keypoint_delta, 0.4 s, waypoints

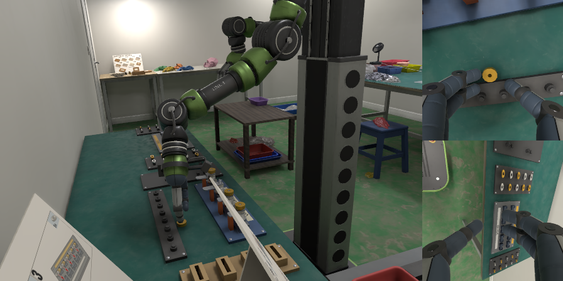R 52 201 1296, -42 88 -22, -78 -48 -40, 26, tips 0 -22 145, 12 21 147, -12 21 147. L -101 411 694, 0 100 2, 4 2 -100, 32, tips 0 25 145, 12 -24 147, -12 -24 147. Base. Camera 450, -2 31 95, 100 6 0

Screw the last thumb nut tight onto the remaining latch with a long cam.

R500500500496498498503502502i500500500m500500500 L498529504499500503500500494t500500500i500500500m500500500 B500500500
